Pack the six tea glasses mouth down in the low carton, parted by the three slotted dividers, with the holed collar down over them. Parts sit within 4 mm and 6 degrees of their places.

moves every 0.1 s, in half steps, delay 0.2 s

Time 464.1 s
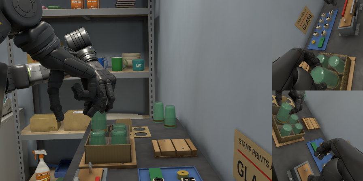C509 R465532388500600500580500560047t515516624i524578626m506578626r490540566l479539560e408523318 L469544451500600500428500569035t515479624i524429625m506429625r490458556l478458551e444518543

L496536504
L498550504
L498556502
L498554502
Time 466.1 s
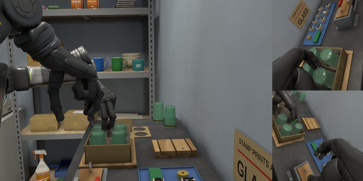C509 R465532388500600500580500560047t515516624i524578626m506578626r490540566l479539560e408523318 L469556451502600500427501569050t515486624i524422625m506421625r490458558l478459552e444526545

L549444555498460500500t500501500
L564468575498450500500r500500502l500500502
L575488584500444500500r500500502
L577496586500444500500
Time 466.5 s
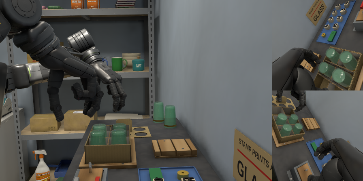C509 R465532388500600500580500560047t515516624i524578626m506578626r490540566l479539560e408523318 L476544459501600500415501552062t515492624i524415625m506415625r490460564l479460556e442518546

L577500584500444500500l500500502
L575504584500444500500
L573506582502444498500e498494502
L573508584502444498500e500496500
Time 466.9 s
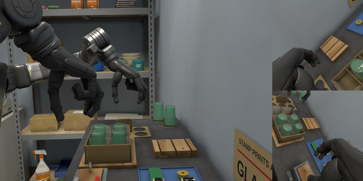C509 R465532388500600500580500560047t515516624i524578626m506578626r490540566l479539560e408523318 L493543476500600500401500514062t515492624i524415625m506415625r490460566l478460559e440517551

L575508584500444500500e506496492
L575510582500444500500
L575510582500444498500
L573512582500444498500
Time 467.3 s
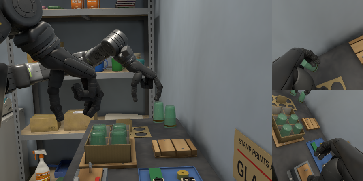C509 R465532388500600500580500560047t515516624i524578626m506578626r490540566l479539560e408523318 L509545494500600500404500474062t515492624i524415625m506415625r490460566l478460559e440517550

L575514582500444500500
L570518576502448500500
L553522559502464500500
L536522540500478498500
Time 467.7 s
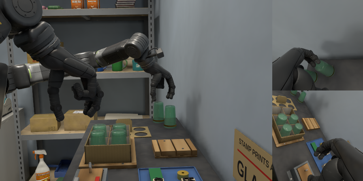C509 R465532389500600500580500560047t515516624i524578626m506578626r490540566l479539560e408523318 L524548510499600500422499438062t515492624i524415625m506415625r490460566l478460559e443517545

L517512521
hold
L498498500
hold
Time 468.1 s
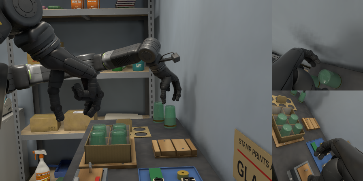C509 R465532388500600500580500560047t515516624i524578626m506578626r490540566l479539560e408523318 L531552518500600500431500427062t515492624i524415625m506415625r490460566l478460559e446519539

hold
hold
L498524502t500495500i500505500m500505500e500506502
L500548504
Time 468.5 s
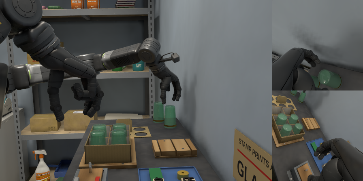C509 R465532388500600500580500560047t515516624i524578626m506578626r490540566l479539560e408523318 L531552518500600500431500428062t515492624i524415625m506415625r490460566l478460559e446519540

L500550504t500495500i500505500m500505500
L498532502500500500500t500496500i500505500m501505500
L498512502t500496500i500505500m501505500
Lt500496500i500505500m500505500
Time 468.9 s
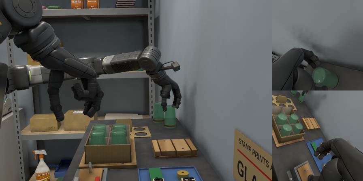C509 R465532389500600500580500560047t515516624i524578626m506578626r490540566l479539560e408523318 L532560518500600500431500428052t515487624i524421625m506420625r490460566l478460559e446522540

Lt500496500i500505500m500505500
Lt500496500i500505500m500505500
Lt500496500i500505500m500505500
Lt500496500i500505500m500501500
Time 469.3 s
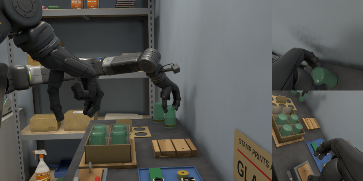C509 R465532388500600500580500560047t515516624i524578626m506578626r490540566l479539560e408523318 L532561518500600500431500428040t515482624i524427625m506427625r490460566l478460559e446523541

Lt500498500i500501500m500502500
Lt501491498i499503499m500504498r500500498l501500499
Lt501487498i499504499m500507498r500500497l501500497
L496494500i499505499
L496474498500504500500t501487498i499506499m500507498r500500497l501500497
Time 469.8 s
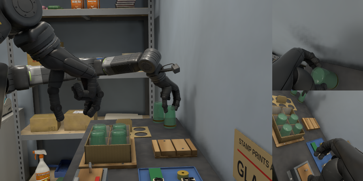C509 R465532388500600500580500560047t515516624i524578626m506578626r490540566l479539560e408523318 L532561518500600500431500428037t515481624i524430625m506429626r490460566l478460559e446523541

L492452494500512500500r500500497
L477440477500530500500l500500498
L458440458500548500500i499507499m500508498r500500497l500500498
L445452445500558500500t500485497l500500498e474484542
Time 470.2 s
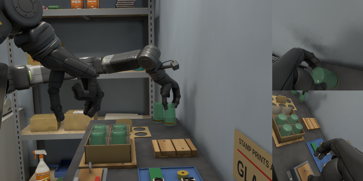C509 R465532388500600500580500560047t515516624i524578626m506578626r490540566l479539560e408523318 L531557517500600500428500430035t515480624i523430625m507429625r490460562l479460556e446521541

L440464439500558500500t501483496i499508498m499509497r500499497l500499498e476488537
L436474435500558500500t501482496l500499498e478494533
L434480434498560502500i499508498r500499498
L434482432498560502500m500509497r500499499l500499499
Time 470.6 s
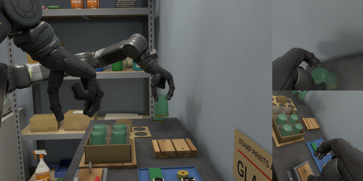C509 R465532389500600500580500560047t515516624i524578626m506578626r490540566l479539560e408523318 L521547507500600501408501461035t515480624i523430626m506429626r490460559l479460553e441517549

L434484432498558502500
L436486433500558500500
L436488431500560500500r499499499
L434488432498560500500e498502502
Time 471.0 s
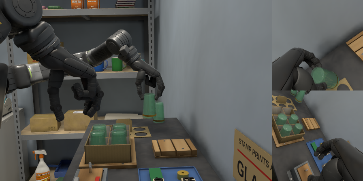C509 R465532389500600500580500560047t515516624i524578626m506578626r490540566l479539560e408523318 L508544493500600501400500502035t515479624i523430625m506429625r490459557l478459552e437518554

L434490434498558502500e500500500
L436492433498556502500
L440496435500554500500
L451504447500540500500
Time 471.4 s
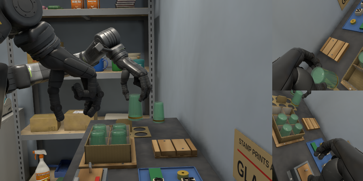C509 R465532389500600500580500560047t515516624i524578626m506578626r490540566l479539560e408523318 L495542478500600501410500543035t515479624i523430625m506429625r490458556l478458551e437518555

L464510464498524500500
L479508483498512502500
Lt500483496r500499499l500500499
hold
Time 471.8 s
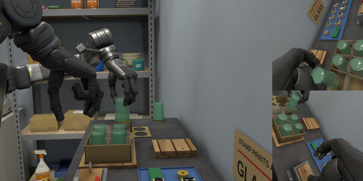C509 R465532388500600500580500560047t515516624i524578626m506578626r490540566l479539560e408523318 L485543467501600501426500568035t515479624i523430625m506429625r490458556l478458551e439520553

hold
hold
hold
L498498504
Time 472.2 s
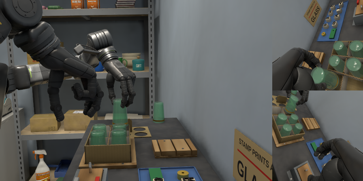C509 R465532388500600500580500560047t515516624i524578626m506578626r490540566l479539560e408523318 L484544466500600500428500569035t515479624i523430625m506429625r490457556l478458550e439521552

hold
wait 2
L498508500
L498522500498498500500
L498540500
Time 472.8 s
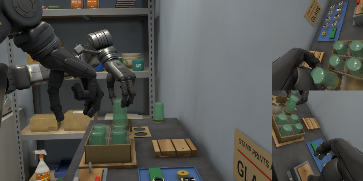C509 R465532388500600500580500560047t515516624i524578626m506578626r490540566l479539560e408523318 L484544467500600500428500569035t515479624i523430625m506429625r490457556l478458550e439521553

L498550502498500500500
L498554502
L498552502
L498538500e496514504
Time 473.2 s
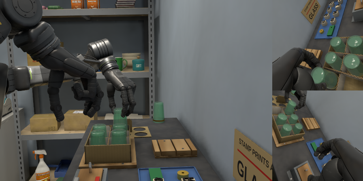C509 R465532388500600500580500560047t515516624i524578626m506578626r490540566l479539560e408523318 L484553467500600499427500569035t515479624i523430625m506429625r490457556l478458550e438525554

L498522500
hold
hold
L498500502
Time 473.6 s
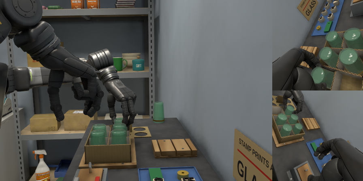C509 R465532388500600500580500560047t515516624i524578626m506578626r490540566l479539560e408523318 L484560466500600499427500569035t514479624i523430625m506429625r490457556l478458550e437529555

hold
Lt500487497i499506498m500507498
Lt500496499i500502499m500502499
L498498502t500501500i500499500m500499500
L498496502t500501500i500498500
L498494502t500501500i500498500m500498500
Lt500502500i500497500m500497500
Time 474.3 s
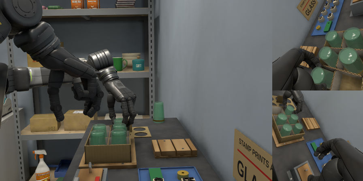C509 R465532388500600500580500560047t515516624i524578626m506578626r490540566l479539560e408523318 L484560466500600499427500569038t514481624i524429625m506428625r490457556l478458550e437529555

L498490502t500505500i500494500m500493500r500501502l500501501
L498468500t501510500i500489500m500489500l501503503
L500444504i500489500m500490500r500500505l500501504
L507434518r500501504l501501503
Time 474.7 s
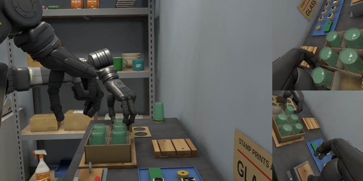C509 R465532388500600500580500560047t515516624i524578626m506578626r490540566l479539560e408523318 L484559467500600499427500569046t514485624i524424625m506423625r490458557l478459551e437529555

L516440537r500501507l501500505
L534458566
L545476590r500501504l500500504
L552492603l500500502
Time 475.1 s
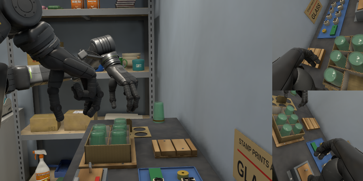C509 R465532388500600500580500560047t515516624i524578626m506578626r490540566l479539560e408523318 L487547471500600499428500569062t515492624i524415625m506415625r490459563l479461557e437524555

L552498605e474504530
L550502601e477502523
L552502601e483504517
L552504601502500498500e489506511
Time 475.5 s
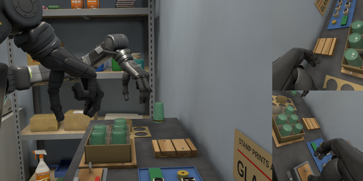C509 R465532389500600500580500560047t515516624i524578626m506578626r490540566l479539560e408523318 L498545492499600499427500569062t515492624i524415625m506415625r490460566l478461559e431525562

L552508601e496504504
L552508599
L550508599
L550510599
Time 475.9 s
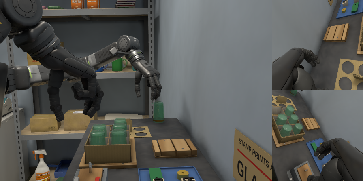C509 R465532389500600500580500560047t515516624i524578626m506578626r490540566l479539560e408523318 L509547513500600499428500569062t515492624i524415625m506415625r490460566l478461559e428525565

L547512593
L538518574
L525518549
L511512523
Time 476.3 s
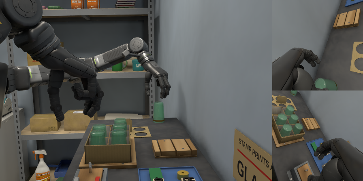C509 R465532389500600500580500560047t515516624i524578626m506578626r490540566l479539560e408523318 L519550533500600499428500569062t515492624i524415625m506415625r490460566l478461559e431526562

hold
hold
L498498500502500500500
L498498500
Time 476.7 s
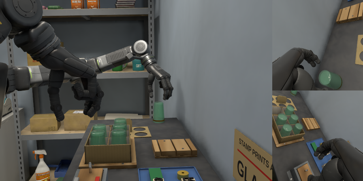C509 R465532389500600500580500560047t515516624i524578626m506578626r490540566l479539560e407523318 L522552537500600500428500569062t515492624i524415625m506415625r490460566l478461559e433526560

L498502500t500496500i500504500m500503500
L498524500t500494500i500506500m500505500
L498546502t500494500
L498546502t500495500i500505500m500505500
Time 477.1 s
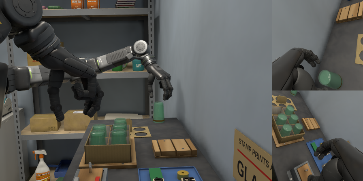C509 R465532389500600500580500560047t515516624i524578626m506578626r490540566l479539560e407523318 L522553538500600500428500569059t515491624i524417625m506416625r490460566l478461559e433526560

L500530502t500496500i500505500m500505500
L498512500t500496500i500505500m500505500
Lt500496500i500504500m500505500e498496502
Lt500496500i500504500m501505500
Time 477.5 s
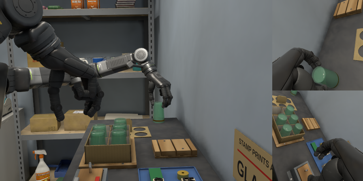C509 R465532389500600500580500560047t515516624i524578626m506578626r490540566l479539560e408523318 L522561538500600500428500569046t515484624i524424625m506423625r490460566l478461559e432531561

Lt500496500i500504500m501505500
Lt500496500i500504500m500505500
Lt500499500i500499500m500501500
Lt500493499i500502500m500503499r500500499l501500499
Lt501486498i499505499m500506498r500500497l501500497
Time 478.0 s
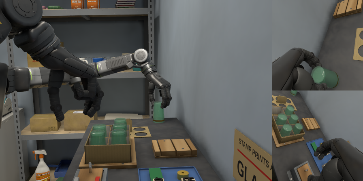C509 R465532389500600500580500560047t515516624i524578626m506578626r490540566l479539560e408523318 L522562538500600500428500569038t515481624i524428625m507428626r490460566l478461559e431530562

Lt501483496i499508498m499508497
L498494498r500500497l501500497
L494476494t501483496i499509498m500510497r500500497l501500498
L485454487l500500498
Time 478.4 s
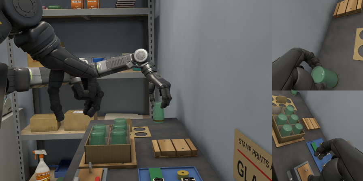C509 R465532389500600500580500560047t515516624i524578626m506578626r490540566l479539560e408523318 L522562538500600500428500569035t516479624i524429625m506429625r490460563l479461557e431530562

L462442468r500500497l500500498
L441442445l500500498
L428448430r500499497l500499498
L426454424
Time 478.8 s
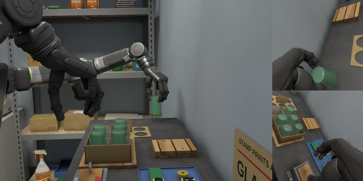C509 R465532389500600500580500560047t515516624i524578626m506578626r490540566l479539560e408523318 L517553533500600501428500569035t516479624i524429625m507429625r490460560l479461554e430528563

L427460420e479486517
L429464418r500499499l500499499e483484513
L429464416
L429466412
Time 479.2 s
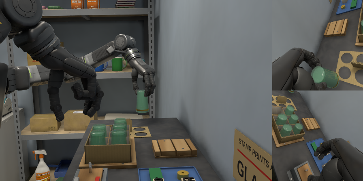C509 R465532389500600500580500560047t515516624i524578626m506578626r490540566l479539560e408523318 L502544517501600501428500569035t516479624i524429625m507429625r490460558l479460552e424526569

L431466412r499499499l500499499
L433470412
L435470410
L437474407t500483497r500498499e527474474
